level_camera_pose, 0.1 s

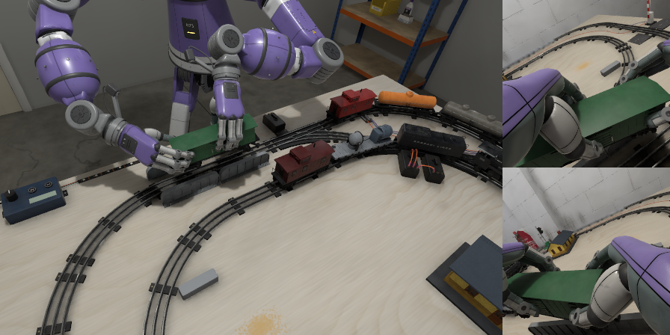R -122 505 568, 82 43 37, 45 -10 -89, 46, tips 15 14 124, 21 76 125, 4 75 125, -13 74 122. L -47 497 603, -17 97 -15, -36 8 93, 46, tips 15 -15 124, 21 -77 125, 4 -76 125, -12 -75 121. Camera 642, 5 70 72, 100 -7 0
R469626392582543537545490411046t500500500i500500500m500500500r500500500 L488624401483597485464508593046t500500500i500500500m500500500r500500500

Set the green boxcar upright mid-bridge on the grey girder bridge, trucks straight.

R467630395578543544553491416032t502527494i499485497m500492498r500496499 L485628406485598484455508589032t501472494i499515497m500508498r500504499
